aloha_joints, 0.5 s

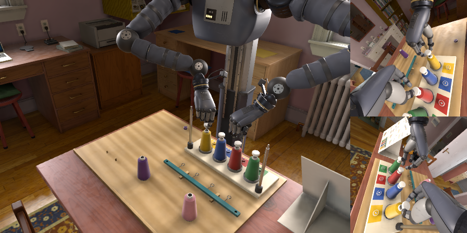R joints 59 12 -117 115 10 -63 75, 284 91 165, 1 0 -100, 60 80 0, 11, tips 15 28 124, 15 63 125, 6 45 62, -10 43 56, -22 42 51. L joints 32 80 -86 129 19 -24 35, 302 239 182, 0 0 -100, -69 73 0, 0, tips 15 -36 124, 16 -58 125, 6 -43 75, -10 -41 66, -22 -39 60. Torso joints 874. Base. Camera 1048 582 746, -65 -56 -52, -65 76 -1
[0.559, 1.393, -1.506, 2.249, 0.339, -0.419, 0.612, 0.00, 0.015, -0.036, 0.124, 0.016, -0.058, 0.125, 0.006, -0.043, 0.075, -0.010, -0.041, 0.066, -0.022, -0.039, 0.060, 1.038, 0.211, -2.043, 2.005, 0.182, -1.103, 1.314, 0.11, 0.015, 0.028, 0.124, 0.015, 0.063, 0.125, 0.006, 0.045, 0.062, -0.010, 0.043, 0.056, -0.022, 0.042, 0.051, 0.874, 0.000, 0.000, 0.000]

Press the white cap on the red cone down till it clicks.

[0.562, 1.393, -1.508, 2.247, 0.346, -0.417, 0.607, 0.00, 0.015, -0.036, 0.124, 0.016, -0.059, 0.125, 0.006, -0.043, 0.075, -0.010, -0.041, 0.066, -0.021, -0.039, 0.060, 1.004, 0.218, -2.034, 1.977, 0.163, -1.085, 1.294, 0.00, 0.015, 0.032, 0.123, 0.015, 0.059, 0.124, 0.006, 0.045, 0.062, -0.011, 0.044, 0.055, -0.022, 0.042, 0.051, 0.874, 0.000, 0.000, 0.000]
